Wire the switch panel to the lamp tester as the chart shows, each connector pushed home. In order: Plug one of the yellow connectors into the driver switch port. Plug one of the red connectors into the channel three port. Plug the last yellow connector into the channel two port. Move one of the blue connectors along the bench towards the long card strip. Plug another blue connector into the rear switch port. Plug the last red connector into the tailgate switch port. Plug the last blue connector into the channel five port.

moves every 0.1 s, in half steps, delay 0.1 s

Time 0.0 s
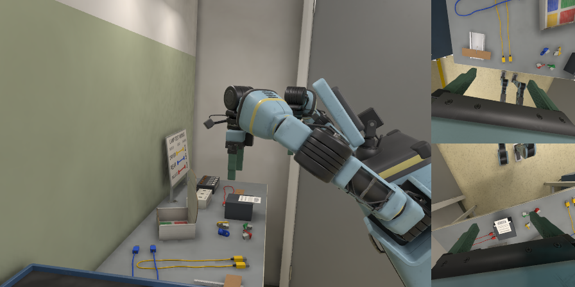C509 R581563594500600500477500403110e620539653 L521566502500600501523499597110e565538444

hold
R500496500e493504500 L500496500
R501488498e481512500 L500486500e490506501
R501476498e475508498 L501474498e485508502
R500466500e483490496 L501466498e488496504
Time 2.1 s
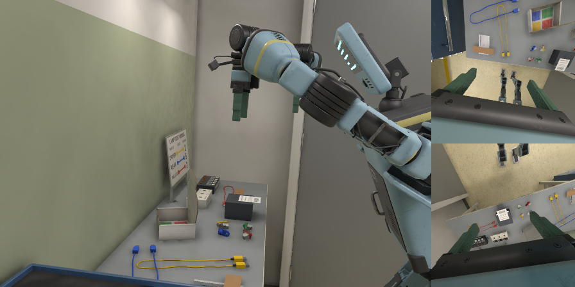C509 R582521594499600500476500403110e621504649 L522524502499600501524499597110e567505449

R498466499e512458493 L499468502e511464509
R497480501e514466497 L496482500e509474508
R496492502501500498500e507482497 L494496501499500497500e504488509
R493504503499500497500 L494506501e498500506
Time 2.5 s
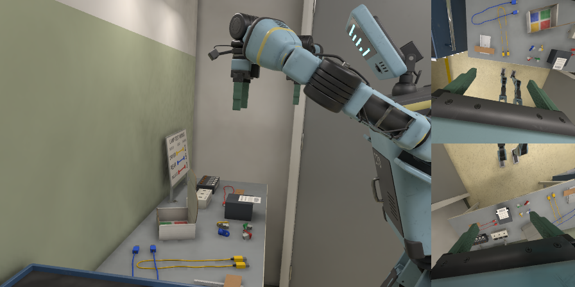C509 R582515594499600501477500403110e624496648 L522519502499600501524499597110e569498451

Le496506502
hold
hold
hold
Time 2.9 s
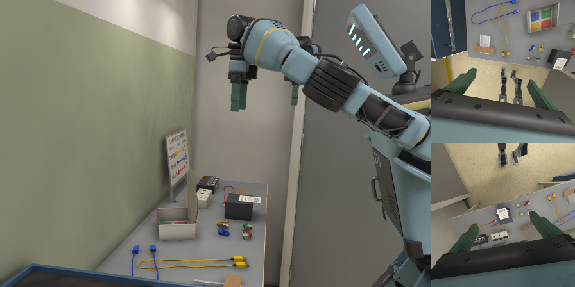C509 R581517594500600500476500403110e623498648 L521520502500600501524499597110e568499451

B501500502
B504499510
B509497523
B515495537
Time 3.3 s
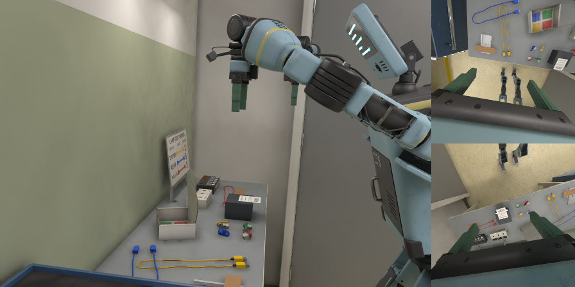C509 R578516592500600500480500402110e618498648 L521520498500600501520499598110e569499449

B520494550
B524494560
B527493567
B528492571
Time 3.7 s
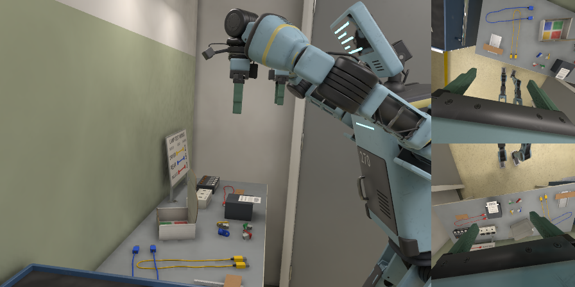C509 R558517581500600500497500400110e588498642 L518520478500600501503499600110e575499438

L500500500 B529492573
B529493573
B527493569
B525494562
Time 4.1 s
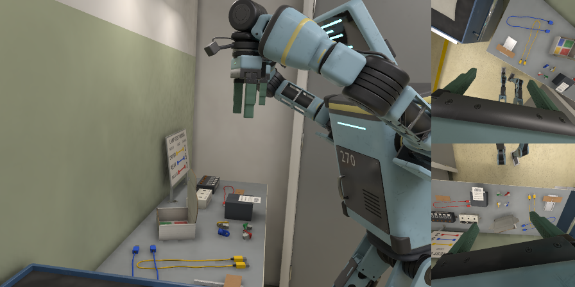C509 R537517562500600500519500402110e553497628 L521520453499600501481499598110e585499426

B522494555
B517495544
B512496532
B507498518
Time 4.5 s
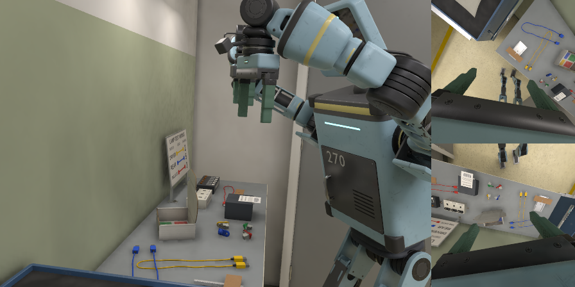C509 R526517547500600500533500405110e533497615 L525520437499600501467499595110e593499419

hold
hold
hold
hold
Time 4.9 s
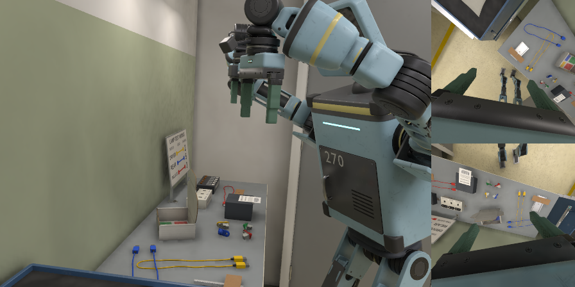C509 R526516546500600500533500406110e532497614 L526520436499600500467499594110e593499419

hold
R498526492501506498460e502494504
R499552483500516496460e506490509
R500568478502536494460e504492505
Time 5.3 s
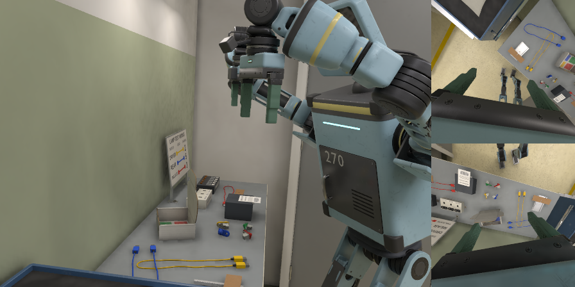C509 R526522544501600500528500404087e532496615 L526520436499600500467499594110e594499419

R499574476502554489460e494506494
R499570476504564486460e490512489
R500562478507568485470
R501556479509566486500
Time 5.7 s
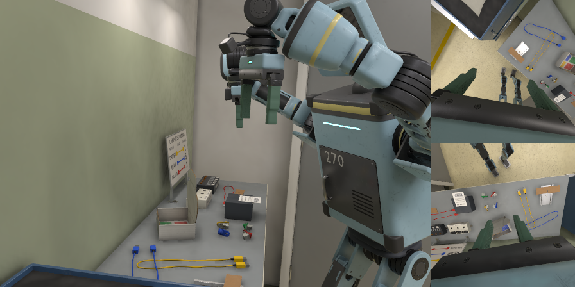C509 R525537539511599501483503402030e531498613 L526520436500600500467499594110e593499419

R503558481510566488500
R501560479513566487500
R500560478513568487500e490514479
R500558478515566488500
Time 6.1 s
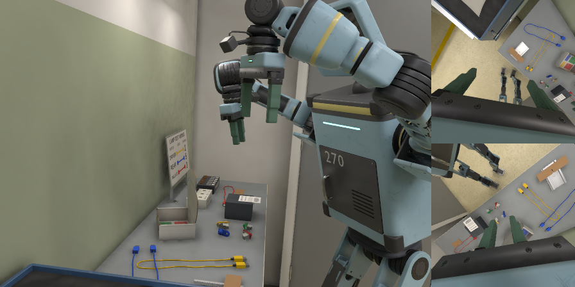C509 R526550534522598502438516423029e528502608 L526520436499600500467499594110e593499419

R501556479517564487500
R500558481519564488500
R500560481522566488500
R501558479522564488500
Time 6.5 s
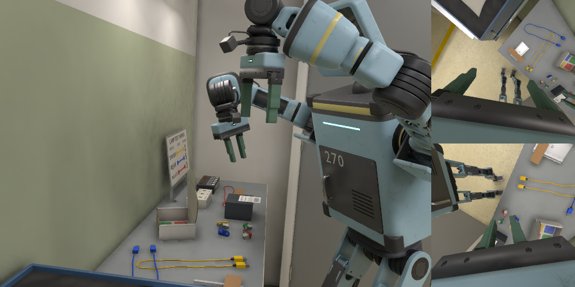C509 R526563530533594503412532464029e526506603 L526520436499600500467499594110e593499419

R501558479524562489500
R500558481526562488500
R500558481529562488500
R500558481531562489500
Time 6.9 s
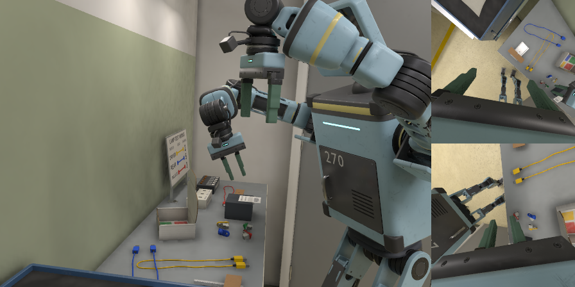C509 R526576525543590504411542515029e524512596 L526520436499600500467499594110e593499419

R501558479531560489500e496520462
R500558481533558490500
R498558480534558491500
R500560481535556489500
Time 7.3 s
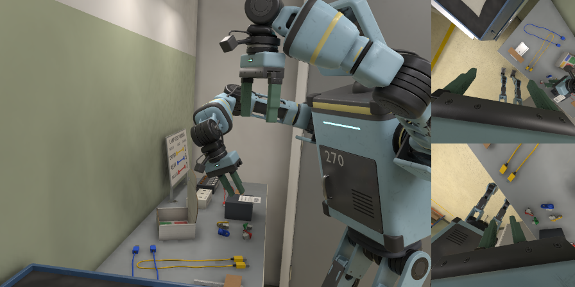C509 R526589521553585505432539562029e523518587 L526520436499600500467499594110e594499419

R500556481537556490500
R501558484540556490500
R499560483541554491500
R500568481541550491500
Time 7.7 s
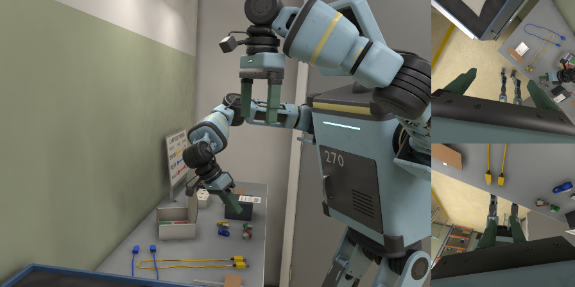C509 R526602517562579505468519593029e523527577 L526520436499600500467500594110e594499419

R501576479537546490500e507570455
R499572483525530494500e511570464
R499562487513514499500e511554471
R498540492504506500500
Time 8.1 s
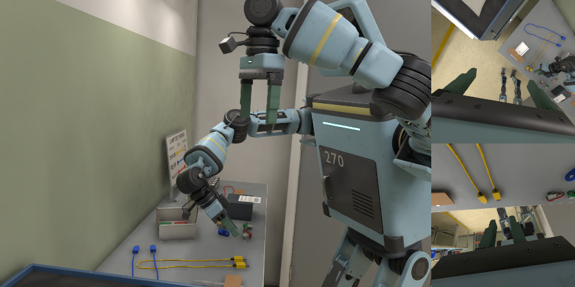C509 R526617513567574505491500600029e525540568 L526520436499600500467499594110e594499419

R501526498
R498508499
R500506500
hold
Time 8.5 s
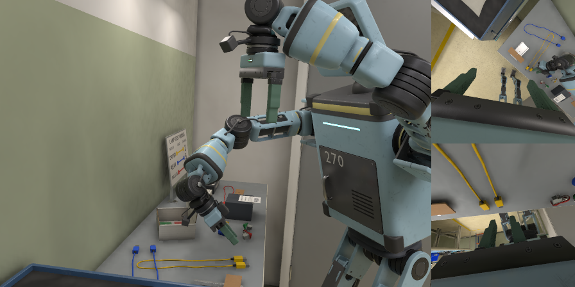C509 R526621513567574505492500600029e526543567 L526520436499600500467499594110e593499419

hold
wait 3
R509522496501498498500
R518546495503496499500
R519558496503494499500
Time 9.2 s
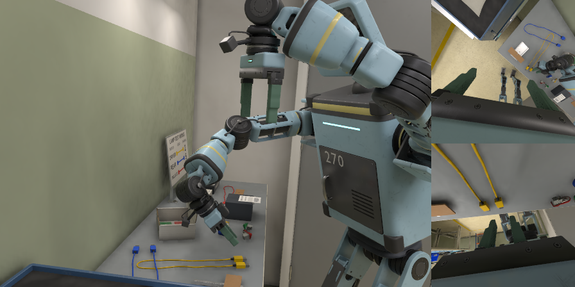C509 R527624512567574506491499600029e527547565 L526520436499600500467499594110e593499419

R508552498503496499500
R504538498
R501520498
R500510500
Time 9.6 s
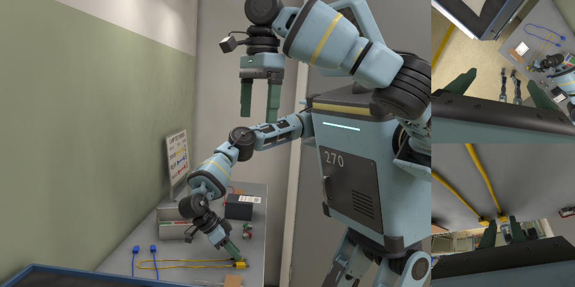C509 R529634512567573509489498599029e530554561 L526520436499600500467499594110e593499419

R499506502e502514504
hold
hold
hold
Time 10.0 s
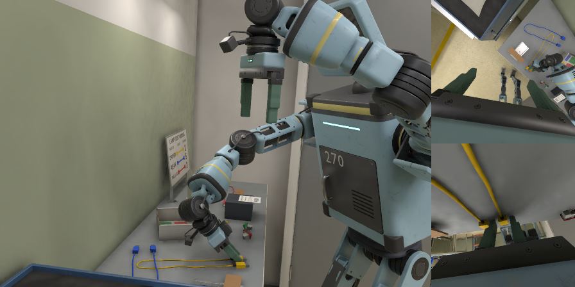C509 R529635512567573509489498599029e531556561 L526520436499600500467499594110e593499419

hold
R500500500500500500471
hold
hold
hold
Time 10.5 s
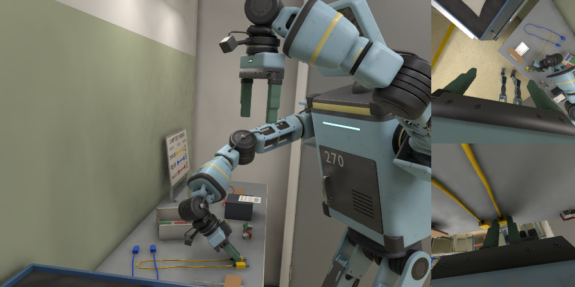C509 R529635512567573509489498599017e531556561 L526520436499600500467499594110e593499419

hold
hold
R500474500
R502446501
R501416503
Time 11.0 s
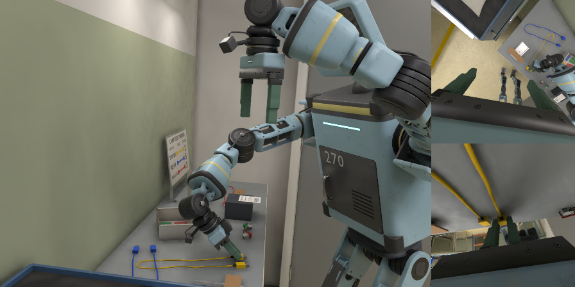C509 R529629512567574509489498599017e528551564 L526520436499600500467499594110e593499419

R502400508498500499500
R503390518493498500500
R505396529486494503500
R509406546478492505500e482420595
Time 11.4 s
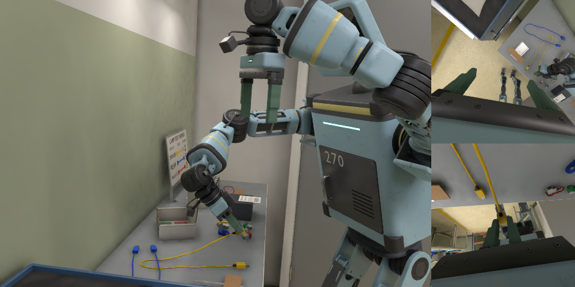C509 R530607516565575506487503599017e523534577 L526520436499600500467499594110e593499419

R511416561471490508500
R513430577466488512500
R512440586463486514500
R512454593464484515500
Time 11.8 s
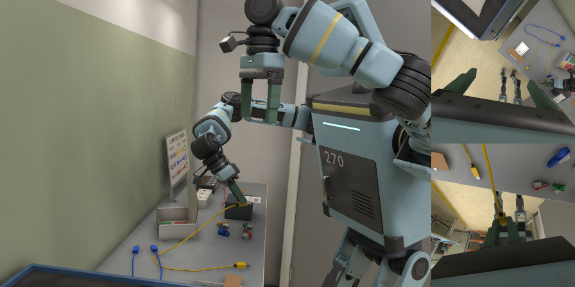C509 R532591532558581492477526594017e523521605 L526520436499600500467499594110e593499419

R510462596466482516500
R504468598465482518500
R501472600467484519500e568504636
R494478603467484522500e579512626
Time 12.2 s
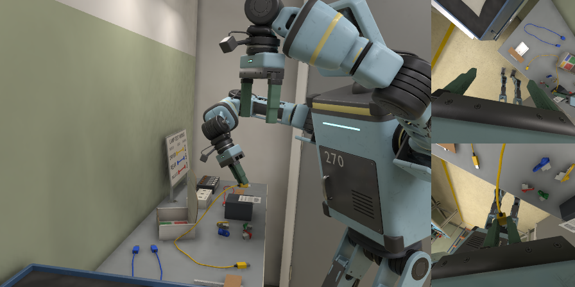C509 R533583553548585476461544581017e534520636 L526520436499600500467499594110e593499419

R487482603469484523500
R481488601471484524500
R473490602471482527500
R469494601473482528500
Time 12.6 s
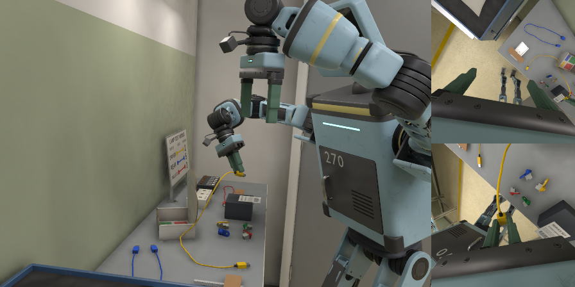C509 R529580576535585461442552563017e555527659 L526520436499600500467499594110e593499419

R463498602475484529500
R460500600476484530500
R456504600477484533500
R452508598477484533500
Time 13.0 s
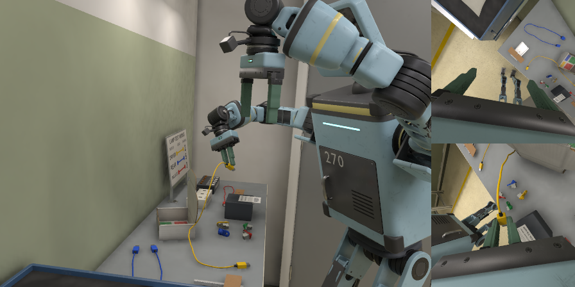C509 R521580598521583449424547545017e573534670 L526520436499600500467499594110e593499419

R451510597479484534500
R449514595480484535500
R447520594482486536500e521514504
R447528592484486537500e512512500
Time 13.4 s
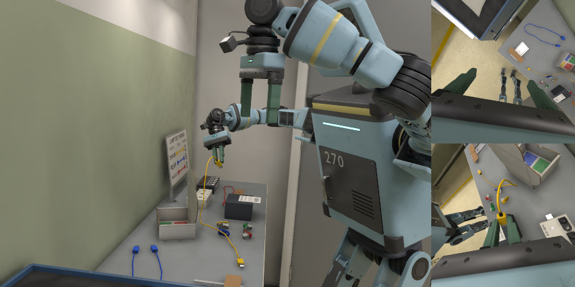C509 R510583619507578437410532529017e580537672 L526520436499600500467499594110e593500419

R448534590485486538500e499508497
R451544585486488536500e487500494
R456558581489490533500e470492491
R462574571493492526500
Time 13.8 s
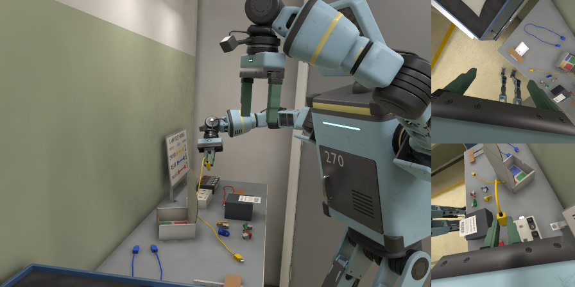C509 R499593638494570429402509518017e577537671 L526520436499600500467499594110e594499419

R469584556497494519500
R480580535498498511500e442500475
R491566518500500504500e458514476
R497546508501500503500
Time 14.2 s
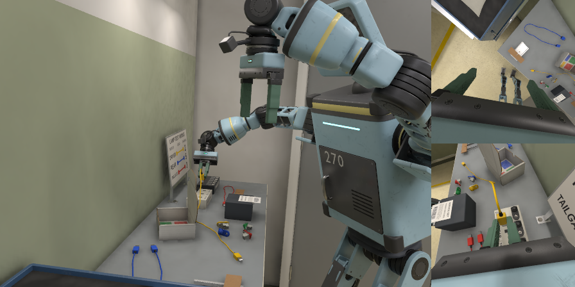C509 R494609646489567427401501515017e566536667 L526521436500600500466500594110e593500419

R501530503
R502516501
R498504499
hold
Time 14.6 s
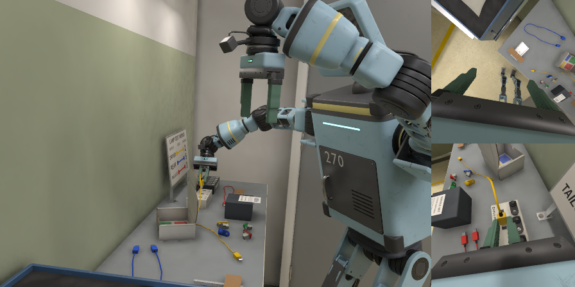C509 R494613647488567427401500515017e564538665 L526520436499600500467499594110e593499419

hold
hold
R504500498480500502500
R506500494462500504500
R502502497466500505500
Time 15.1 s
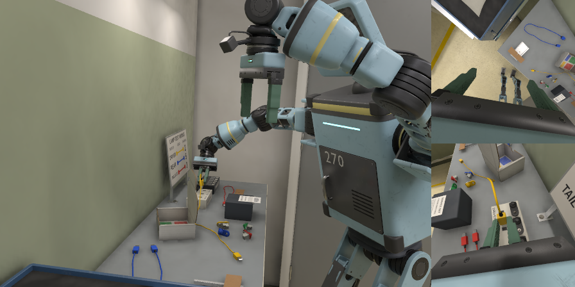C509 R495613646488559420401501515017e560541663 L526520436499600500467499594110e593499419

R501500498479500503500
R501498498489500502500
hold
hold
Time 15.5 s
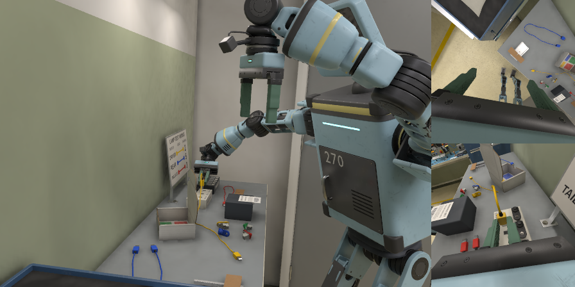C509 R495613646487547413401500515017e557544660 L526520436499600500467499594110e593499419

hold
hold
R499502487
R498504473499500502500
R498506463
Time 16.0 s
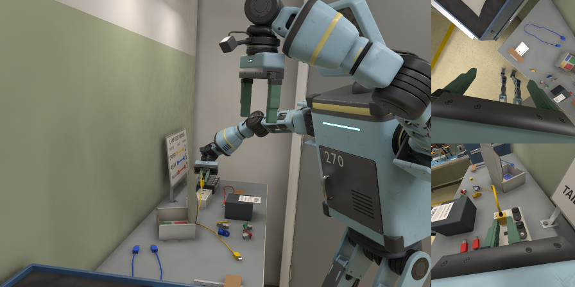C509 R495613644487547413401500515017e558544661 L526520436499600500467499594110e593499419

R496510462
R495512466498500499500
R498514473
R500516486
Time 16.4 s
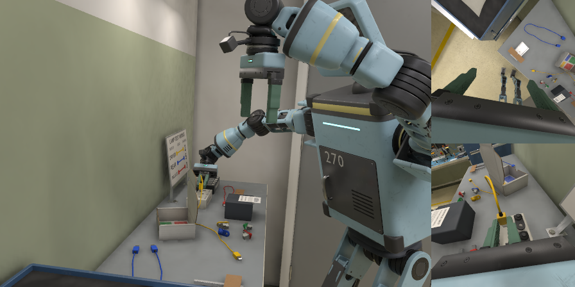C509 R494615636487546412401500515017e558543661 L526520436499600500467499594110e593499419

R500516493
R499516497
R500514500
R500512500
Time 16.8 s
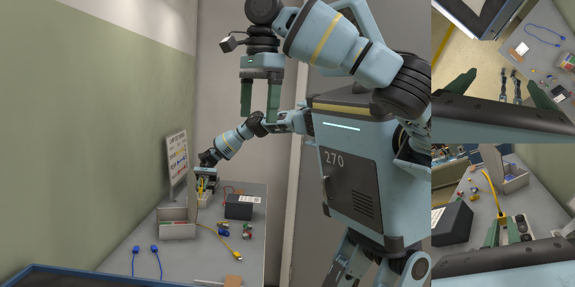C509 R494619635487546412401500515017e556545659 L526520436499600500467499594110e593499419

R500512500
R500516500
R503518499500500500500
R503514499
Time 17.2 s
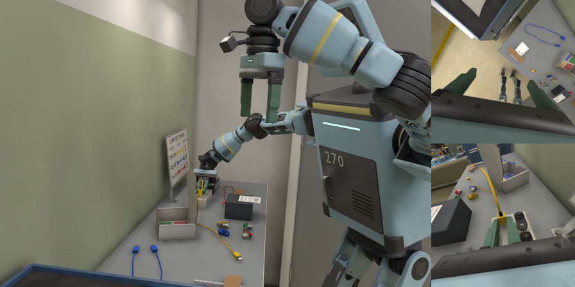C509 R493621635486545412401499516017e555548658 L526520436499600500467499594110e593499419

R503510499
hold
hold
R501520498504498498500
